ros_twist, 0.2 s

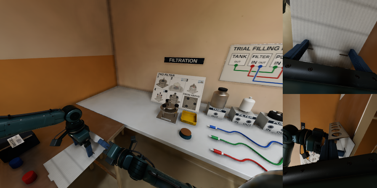R 477 58 62, 75 66 1, 29 -31 -90, 1. L 514 155 14, -1 2 -100, 75 66 0, 110. Base. Camera 116 -28 460, 87 -28 -41, -31 -95 0

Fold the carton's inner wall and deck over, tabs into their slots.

right_twist: {linear: {x: -0.034, y: 0.039, z: -0.046}, angular: {x: -1.11, y: -1.00, z: -0.01}}
right_gripper: {position: 0.000}
left_twist: {linear: {x: 0.000, y: 0.000, z: 0.000}, angular: {x: 0.00, y: 0.00, z: 0.00}}
left_gripper: {position: 0.110}
cmd_vel: {linear: {x: 0.000, y: 0.000}, angular: {z: 0.00}}
